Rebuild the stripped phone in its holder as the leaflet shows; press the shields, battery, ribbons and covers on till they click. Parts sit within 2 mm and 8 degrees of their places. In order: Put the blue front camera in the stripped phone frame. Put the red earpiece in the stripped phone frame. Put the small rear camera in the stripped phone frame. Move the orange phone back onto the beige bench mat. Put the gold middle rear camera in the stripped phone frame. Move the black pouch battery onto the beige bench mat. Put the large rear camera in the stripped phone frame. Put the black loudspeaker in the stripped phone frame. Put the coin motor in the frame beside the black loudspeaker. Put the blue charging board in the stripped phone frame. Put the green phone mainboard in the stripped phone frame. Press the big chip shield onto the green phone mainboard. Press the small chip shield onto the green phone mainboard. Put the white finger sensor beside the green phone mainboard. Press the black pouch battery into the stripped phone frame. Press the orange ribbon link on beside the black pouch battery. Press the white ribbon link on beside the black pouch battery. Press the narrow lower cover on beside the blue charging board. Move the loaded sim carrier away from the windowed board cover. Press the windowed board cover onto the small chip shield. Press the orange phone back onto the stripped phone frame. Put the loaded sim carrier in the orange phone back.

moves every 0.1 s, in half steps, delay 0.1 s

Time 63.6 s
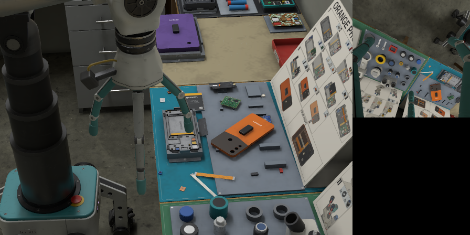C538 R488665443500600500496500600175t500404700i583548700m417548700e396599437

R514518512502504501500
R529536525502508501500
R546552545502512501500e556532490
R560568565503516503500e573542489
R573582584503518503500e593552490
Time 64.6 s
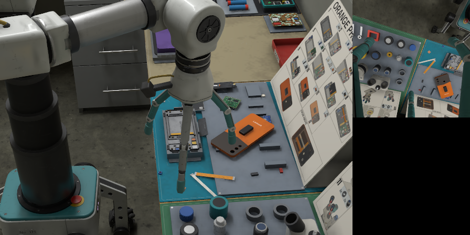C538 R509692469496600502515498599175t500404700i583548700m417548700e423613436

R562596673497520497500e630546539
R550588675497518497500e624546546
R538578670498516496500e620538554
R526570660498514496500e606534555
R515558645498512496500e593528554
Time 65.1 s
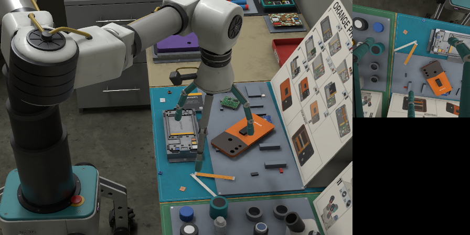C538 R521711504497600501528500596175t500404700i583548700m417548700e451624444

R508548626500510494500e576522550
R502536602500508494500e560518544
R499526578e542510531
R497516550500504497500
R498508527
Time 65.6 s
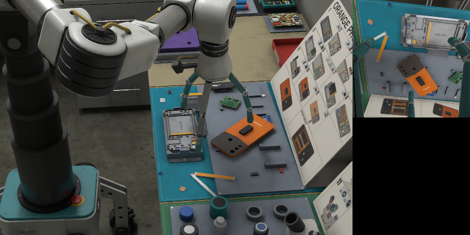C538 R523720526500600500534500594175t500404700i583548700m417548700e468628455

hold
hold
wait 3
R496496502
hold
hold
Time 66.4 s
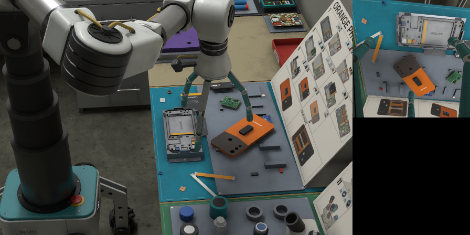C538 R523721528500600500535500594175t500404700i583548700m417548700e470629456

R496496502
hold
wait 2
R496498523500516500500
R495498546500536500500
R492498570500566500500
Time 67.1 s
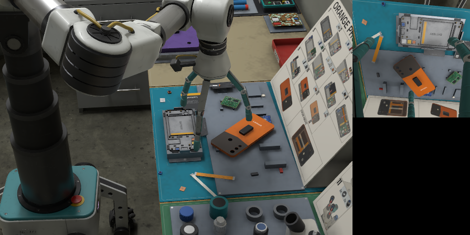C538 R523721529500600500536500593175t500404700i583548700m417548700e470629456

R493498584500590500500
R494496587500606500500e542528547
R492496588500614500500e542528549
R491498587500616500500e539528550
R491498590500614500500e539530552
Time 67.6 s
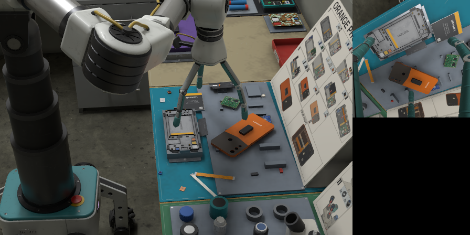C538 R521721544500600500583500556175t500404700i583548700m417548700e478634465

R492498583500596500500
R493498573500576500500
R494496550501546498500
R495496527500524497500
hold
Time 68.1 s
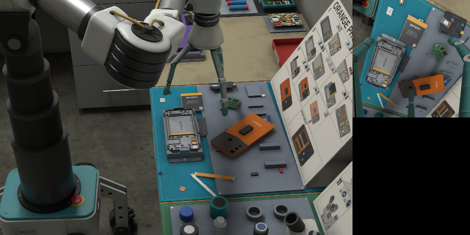C538 R520721560500600500600500497175t500404700i583548700m417548700e485639476

R497498503500502500500
hold
hold
hold
hold
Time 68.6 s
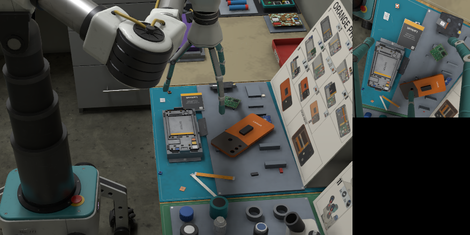C538 R520721561500600500600500493175t500404700i583548700m417548700e486640476

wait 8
R499494502t500505500i495497500m505497500
R499488502t500511500i491495500m509495500
R497482500t500512500i490494500m510494500
R496478499t500511500i491495500m509495500
R492478491500498500500t500511500i490495500m510495500
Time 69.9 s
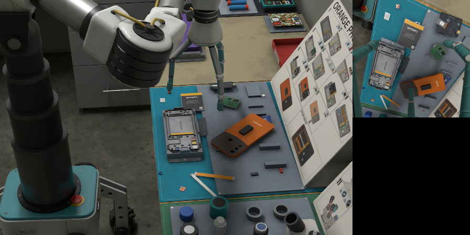C538 R520719561500600500600500493155t500416700i573542700m427542700e486639476

R489480482500496500500t500511500i491495500m509495500
R485486474500492500500t500511500i491494500m509494500
R481490467500490500500t500511500i491494500m509494500
R479494460498488499500t500511500i490494500m510494500
R475496455498486499500t500511500i490495500m510495500
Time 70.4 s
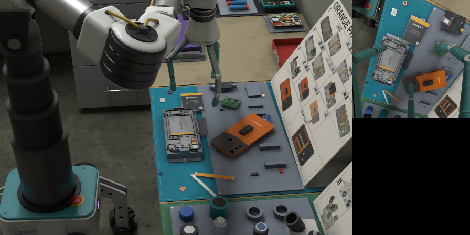C538 R518716556500600500600500497119t500435700i558533700m442533700e483637472

R474498451500484500500t500511500i490495500m510495500
R472498450500482500500t500511500i490494500m510494500
R472498450500480500500t500511500i490494500m510494500
R472498450500478500500t500512496i490494499m510494499
R472498447499476502500t500512485i490494488m510494488
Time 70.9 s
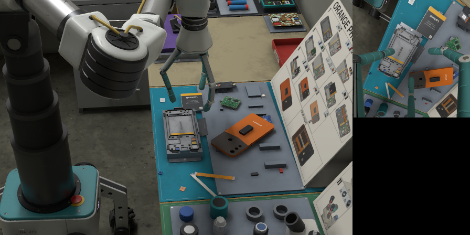C538 R513716545501600500600499510083t500453700i542524700m458524700e476635463

R472498447499476502500t500512475i490494478m510494478e453480457
R472498447499476502500t500511474i490494471m510494471e450476454
R472498450500476500500t500511484i491495480m509495480
R472498450500474500500t500511493i491495490m509495490
R472498450500474500500t500509498i492495498m508495498
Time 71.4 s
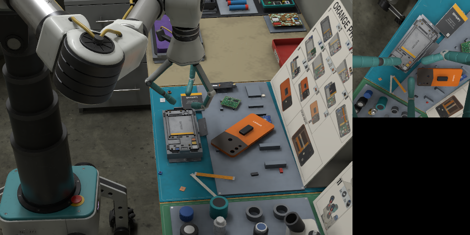C538 R507716534500600500596500526041t500474668i524514668m476514668e466632455

R472500447500474500500t500511500i490494500m510494500
R472502447498474499500t500502499i498499499m502499499
R471504448498474499500t500507497i492496496m508496496
R470510445500472500500t500503500i497498500m503498500
R462530425500462500500t500504499i495497499m505497499
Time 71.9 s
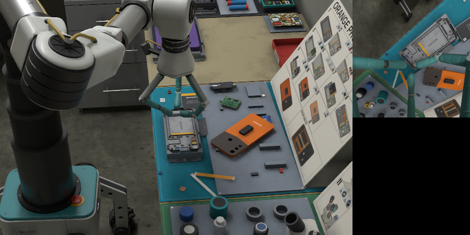C538 R502717523501600500590499544016t500486665i513507665m487507665e456629447

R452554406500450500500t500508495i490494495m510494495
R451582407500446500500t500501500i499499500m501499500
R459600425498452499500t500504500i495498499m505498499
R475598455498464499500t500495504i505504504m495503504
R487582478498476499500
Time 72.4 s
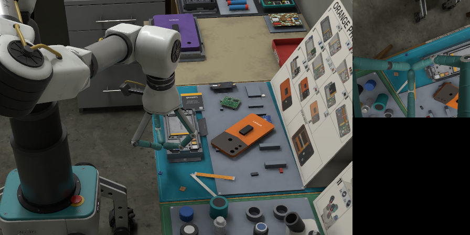C538 R494731507500600501571499570002t500492665i506504664m494504664e440626440

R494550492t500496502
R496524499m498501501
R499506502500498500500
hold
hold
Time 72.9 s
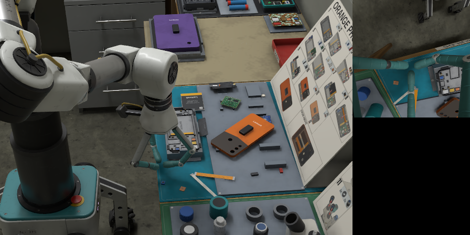C538 R493740505500600500565499576013t500487667i511507667m489506667e439629441

hold
R501486490
R504478474500498500500
R511478441500496500500
R518488418500492500500
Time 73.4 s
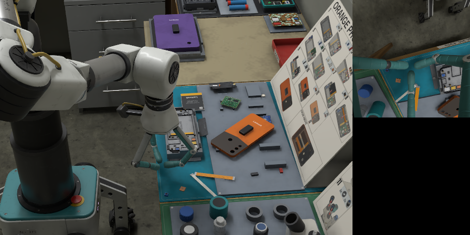C538 R494738502500600501565499576013t500487667i511507667m489506667e438628440

R518504418
R514514435498494499500
R507514464
hold
hold
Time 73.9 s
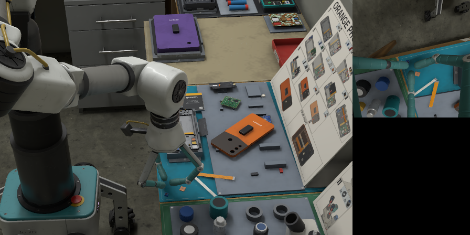C538 R497740489500600500562499579013t500487667i511507667m489506667e433625438

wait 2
R497498500
R498502499
R498506496500502500500
R498508496
R497508497
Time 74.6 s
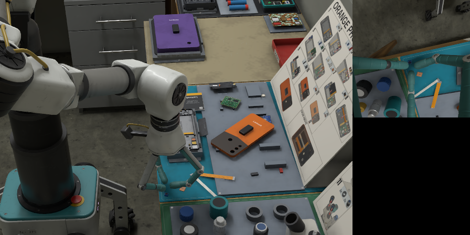C538 R497741488500600500562500578013t500487667i511507667m489506667e433625438

R497510500
R499510502
R499510502
R499510502
R499510502
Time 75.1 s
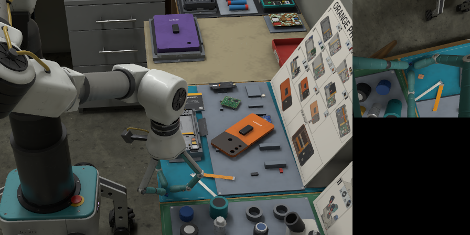C538 R497743487500600500562500578013t500487667i511507667m489506667e433625438

R499510502
R497508503
R497508503
R497508503
R499508502
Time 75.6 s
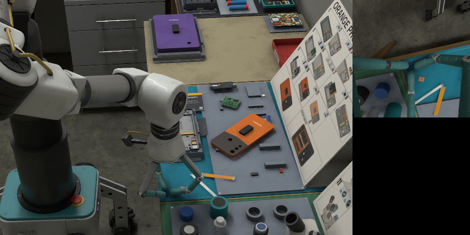C538 R497746488500600500562500578013t500487667i511507667m489506667e434627439

R499506502
R499506502e507494501
R499506502e507494501
R499498502e496500499
R499496502
